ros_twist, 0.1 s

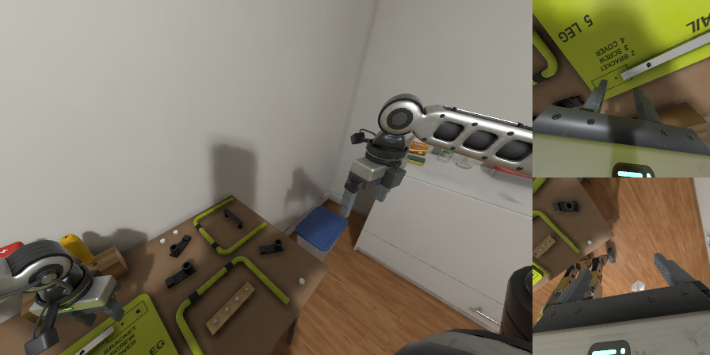R 310 -390 272, 0 0 -100, 0 -100 0, 110. L 423 224 75, 0 1 -100, 28 96 0, 48. Base. Head -26 34. Camera 120 -38 561, 75 -36 -55, -43 -90 0

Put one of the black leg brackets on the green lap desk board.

right_twist: {linear: {x: 0.000, y: 0.000, z: 0.000}, angular: {x: 0.00, y: 0.00, z: 0.00}}
right_gripper: {position: 0.110}
left_twist: {linear: {x: 0.107, y: -0.245, z: 0.019}, angular: {x: 0.00, y: 0.01, z: 1.46}}
left_gripper: {position: 0.048}
cmd_vel: {linear: {x: 0.000, y: 0.000}, angular: {z: 0.00}}
head: {pan: 0.00, tilt: 0.00}
